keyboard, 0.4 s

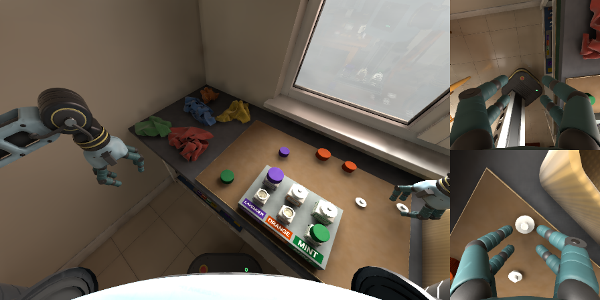R 638 539 183, 0 100 0, 2 0 -100, 36, tips 19 -27 131, 19 26 131, -19 26 131, -19 -26 132. L -297 393 235, 0 100 0, 73 0 68, 51, tips 19 34 131, 19 -34 131, -19 -34 131, -19 34 131. Base. Head 0 51. Camera 586, 0 78 63, 100 0 0

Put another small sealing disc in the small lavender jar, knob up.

R> d1 f10 x10 thumb 0 5 0 index 0 -5 0 middle 0 -5 0 ring 0 6 0
